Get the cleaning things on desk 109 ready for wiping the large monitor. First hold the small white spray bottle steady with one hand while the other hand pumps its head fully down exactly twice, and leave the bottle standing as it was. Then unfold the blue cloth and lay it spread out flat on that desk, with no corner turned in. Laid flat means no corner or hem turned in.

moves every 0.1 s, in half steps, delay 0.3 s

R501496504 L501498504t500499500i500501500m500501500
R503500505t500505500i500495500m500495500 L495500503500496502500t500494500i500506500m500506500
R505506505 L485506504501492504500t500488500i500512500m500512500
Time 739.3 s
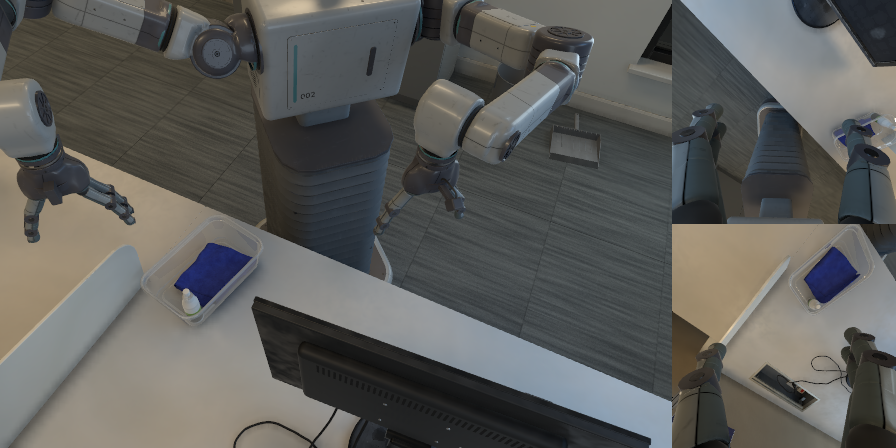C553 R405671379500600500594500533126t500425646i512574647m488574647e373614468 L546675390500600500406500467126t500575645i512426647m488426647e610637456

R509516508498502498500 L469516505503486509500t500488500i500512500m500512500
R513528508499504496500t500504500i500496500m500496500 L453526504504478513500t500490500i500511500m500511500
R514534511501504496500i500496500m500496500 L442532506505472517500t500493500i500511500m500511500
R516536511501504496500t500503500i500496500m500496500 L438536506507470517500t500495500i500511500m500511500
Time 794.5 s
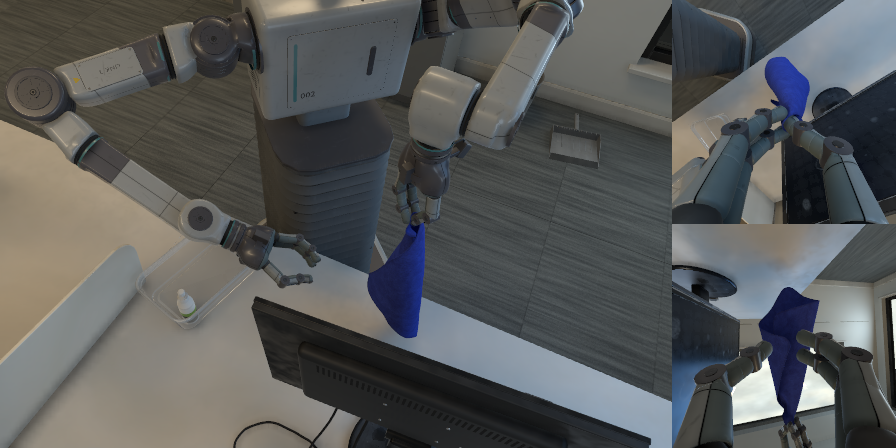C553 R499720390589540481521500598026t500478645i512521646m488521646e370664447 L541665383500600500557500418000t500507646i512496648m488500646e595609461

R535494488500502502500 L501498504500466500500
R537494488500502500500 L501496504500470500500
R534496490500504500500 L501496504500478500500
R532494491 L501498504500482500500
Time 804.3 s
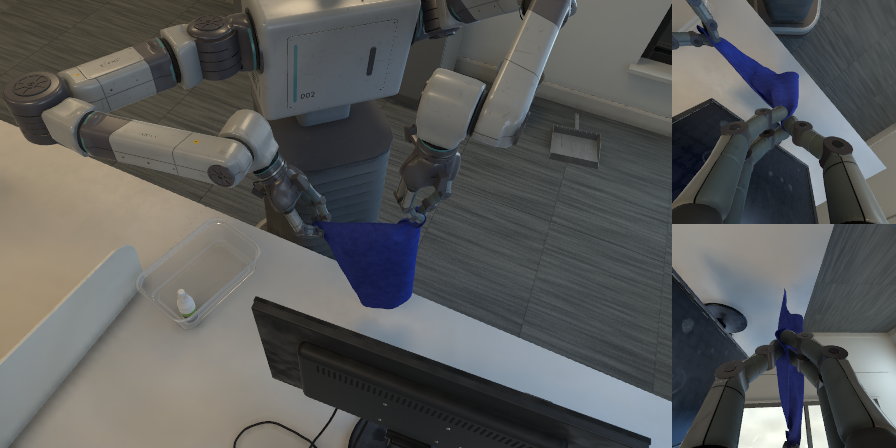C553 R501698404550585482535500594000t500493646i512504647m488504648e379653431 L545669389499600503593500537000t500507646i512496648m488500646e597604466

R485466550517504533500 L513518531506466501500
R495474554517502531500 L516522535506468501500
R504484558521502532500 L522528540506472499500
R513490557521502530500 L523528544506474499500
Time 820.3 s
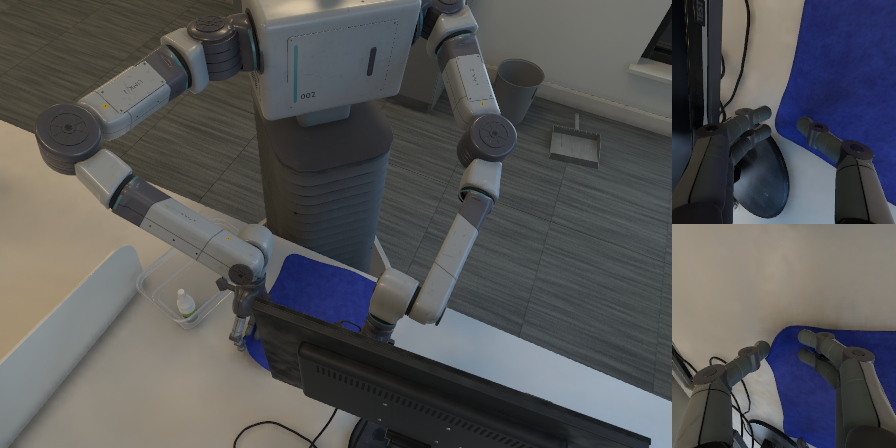C553 R464763372491591459540541582031t500476645i512523646m488523646e393659417 L521761346470582451516555582027t500523645i512478647m488478646e589685450

R499440508 L528438525
R498432514 L539434531
R495422519e478478523 L551430535
R491416527 L557432536
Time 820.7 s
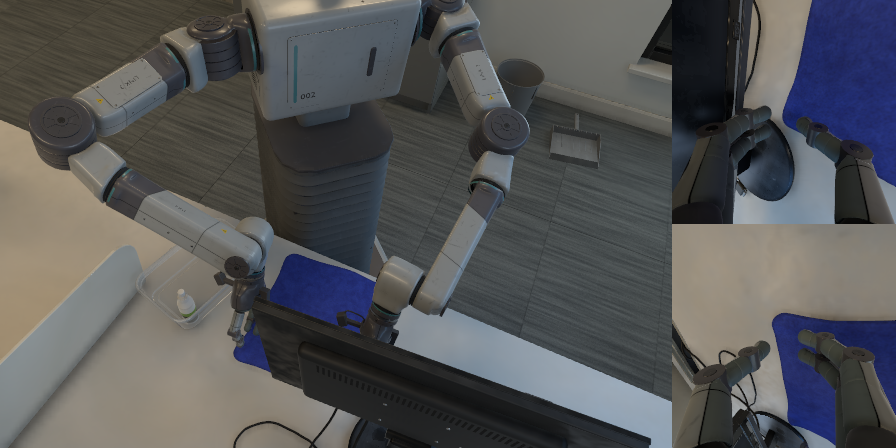C553 R464755372491591459540541582030t500476645i512523646m488523646e390657419 L523753348470582451516555582027t500523645i512478646m488479646e595680450

R484414534 L565432535500496500500
R477418539 L570436532500490500500e560460530
R469424541 L575440527502486500500
R462428544 L580446522502484500500
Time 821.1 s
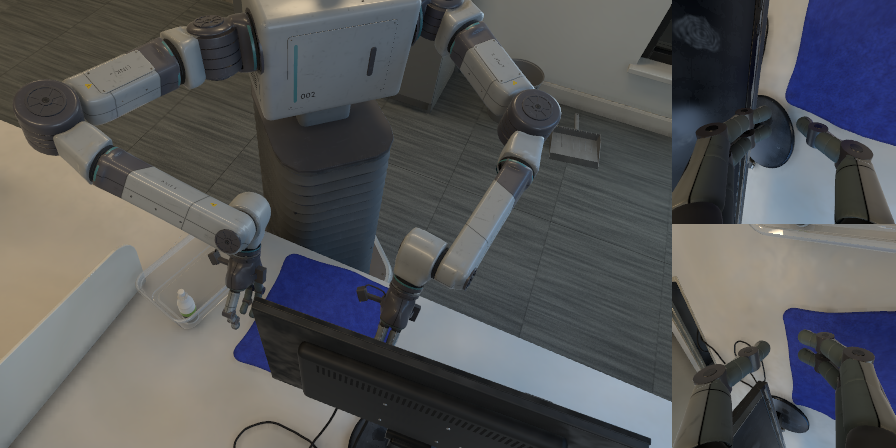C553 R463739376491591459540541582030t500476645i512523646m488523646e384653426 L533738355470582451516555582027t500523645i512478646m488479646e610672455

R458434546 L576450519500482500500
R460442544 L570454518500482500500
R468456535 L557462514500486500500
R480470523 L537476510500492500500
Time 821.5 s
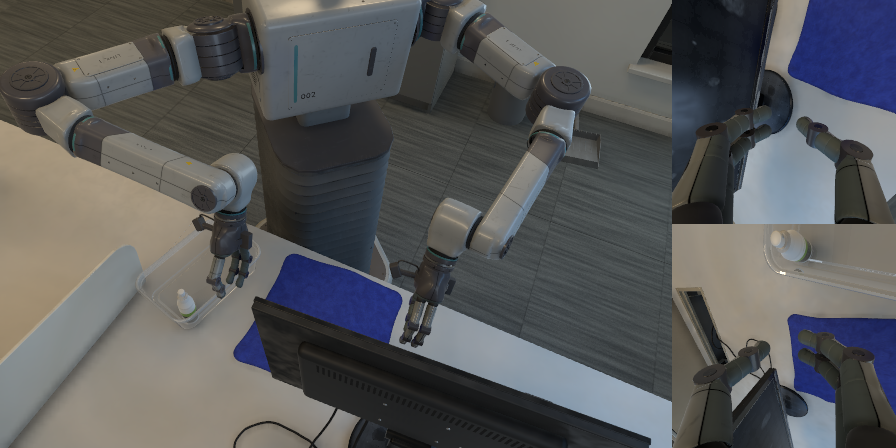C553 R455721385491591459540541582030t500476645i512523646m488523646e371654443 L551724361475582448507555583027t500523645i512478646m488479646e626662465

R492484511 L519488505502496500500
hold
hold
hold
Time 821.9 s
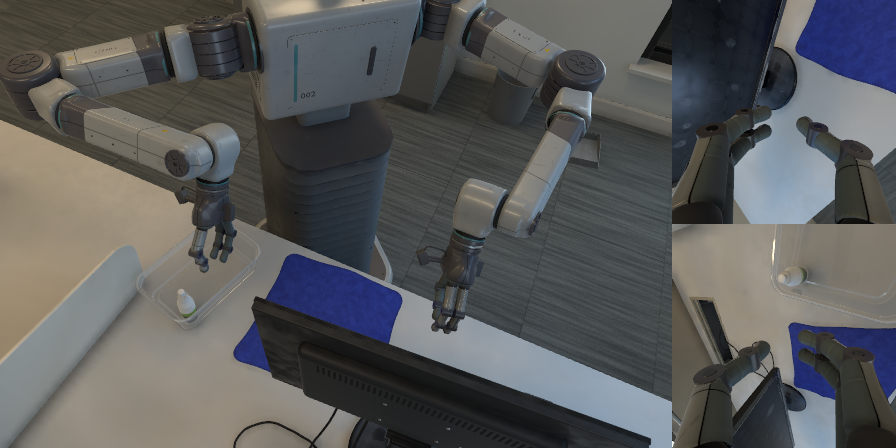C553 R449713392491591459540541582030t500476645i512523646m488523646e367657451 L561718363480581446499555583027t500523645i512478646m488479646e630660469

hold
hold
hold
hold
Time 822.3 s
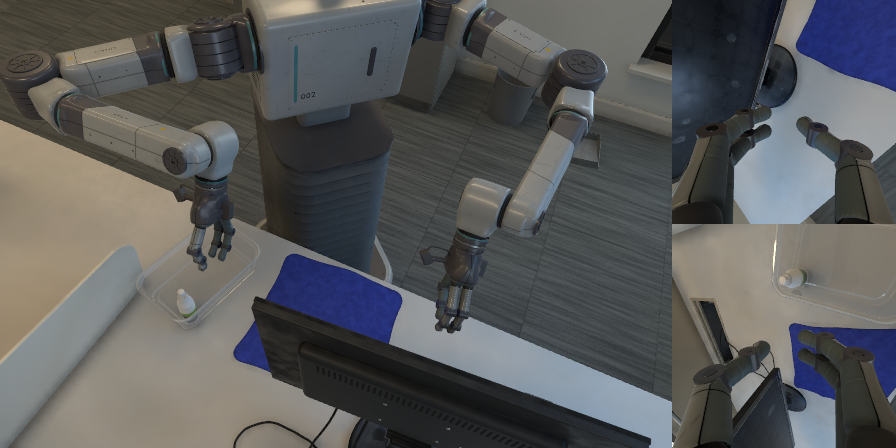C553 R449713392491591459540541582030t500476645i512523646m488523646e367657451 L562718363480582446499555584027t500523645i512478646m488479646e630659469

hold
hold
hold
hold
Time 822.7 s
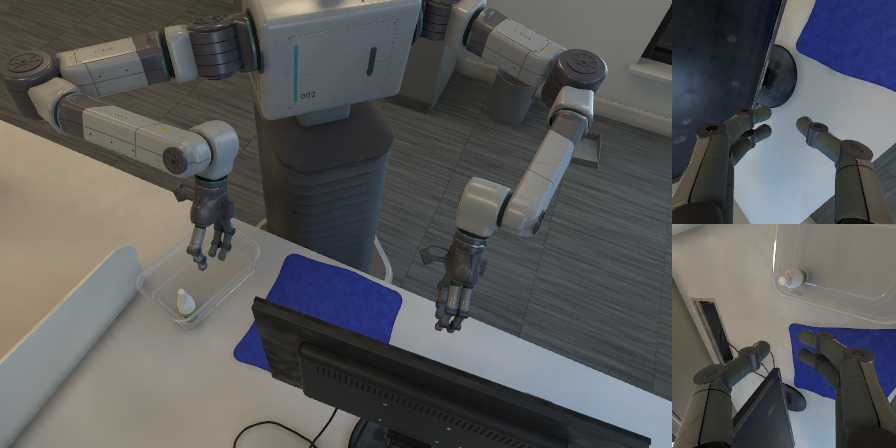C553 R449713392491591459540541582030t500476645i512523646m488523646e367657451 L562718363480582446499555584027t500523645i512478646m488479646e630659469

hold
hold
hold
hold
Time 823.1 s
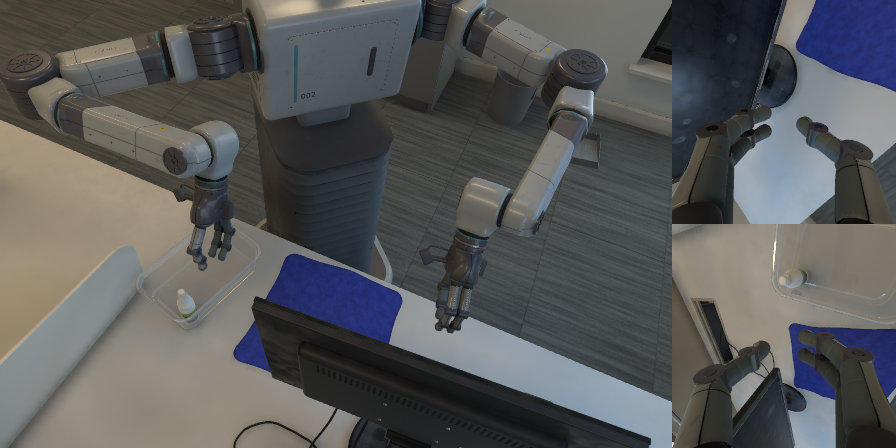C553 R449713392491591459540541582030t500476645i512523646m488523646e367657451 L562718363480582446499555584027t500523645i512478646m488479646e630659469

done
